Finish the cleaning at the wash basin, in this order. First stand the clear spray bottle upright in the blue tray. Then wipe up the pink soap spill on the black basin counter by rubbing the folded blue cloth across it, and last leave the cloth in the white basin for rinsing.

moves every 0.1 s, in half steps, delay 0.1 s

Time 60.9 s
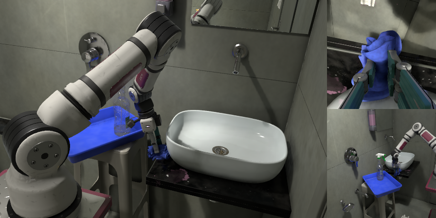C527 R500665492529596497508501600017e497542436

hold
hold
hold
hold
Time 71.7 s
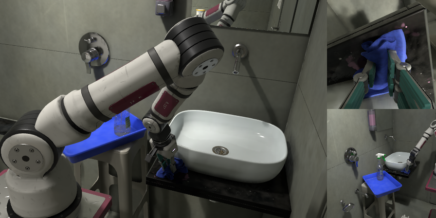C527 R513664460524593528425500566017e515538391

hold
hold
hold
hold
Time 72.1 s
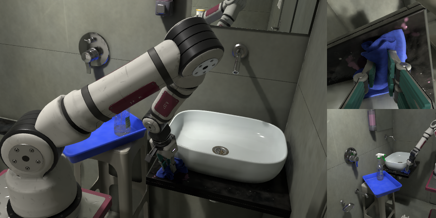C527 R513664460524593528425500566017e515538391

R497500499
R489498504500504500500
R481498511500506500500
R475498517502506499500
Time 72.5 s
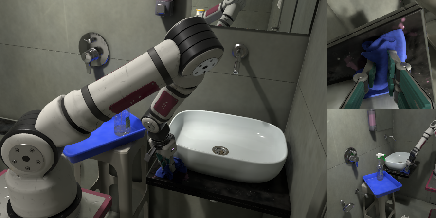C527 R512664461524593527425500566017e515538392

R473498521
R470498525e502514527
R470498527e501514530
R469498530e500514535
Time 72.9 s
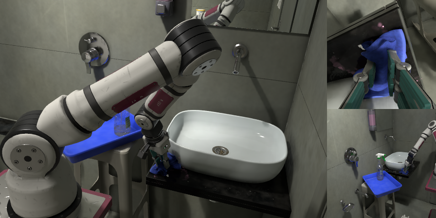C527 R507664466525593528426500568017e515540396

R471498529e498512536
R482498517e499508522
Re500504507
hold
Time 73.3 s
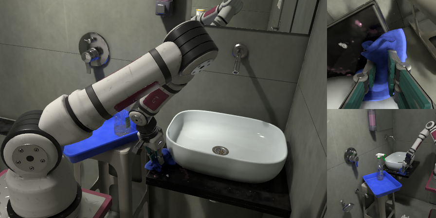C527 R502664471525593528426500567017e515542403

hold
hold
hold
hold
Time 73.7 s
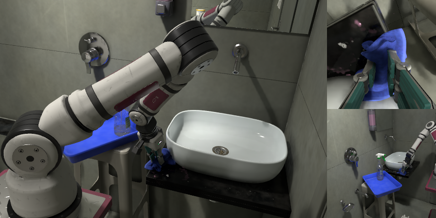C527 R502664471525593528426499567017e515541402

hold
R495476496498506501500
R490448494498508501500e472454491
R487420494498508501500e452428482
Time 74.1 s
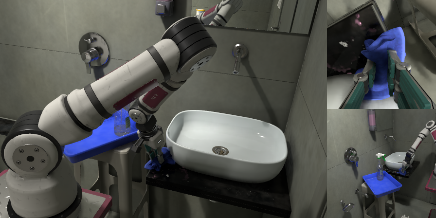C527 R502661471525593527427499569017e514540402

R488402491497510502500e435410473
R485390490495512503500e424408466
R490388492496514505500e426418458
R509392499498514504500e442442453
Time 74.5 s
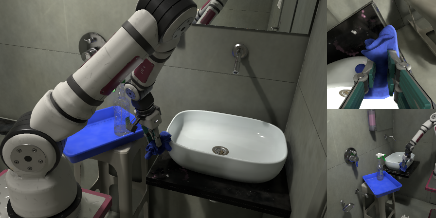C527 R499643469525594524431499573017e501522396

R533402508496514505500e469468456
R562428519496516505500e504502472
R588454527496516505500
R603478529498514504500
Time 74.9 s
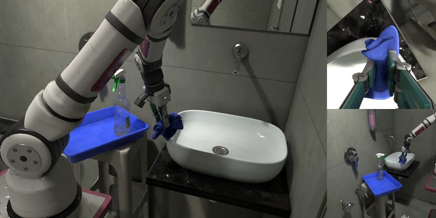C527 R508622472524595519440499580017e494514387

R606490530498512504500
R607496532498512501500
R606498533498512501500
R602512530498514501500
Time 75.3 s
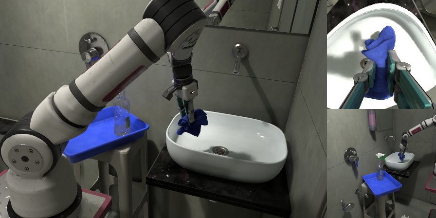C527 R528621478522596516445499584017e505525390

R596530529497516502500
R579556523498514501500
R559580516498514501500
R536594509498514501500
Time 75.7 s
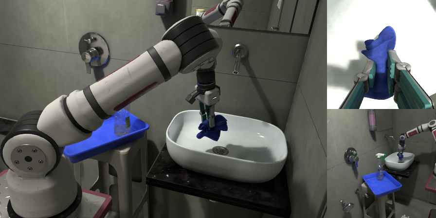C527 R550631484520597511454500589017e514538398

R519596505498512501500
R509578499500510500500
R504554500500508500500
R502526499
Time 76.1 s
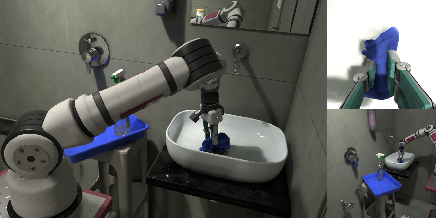C527 R555648486519598508460500592017e519551404

hold
hold
hold
R497496499500504500500
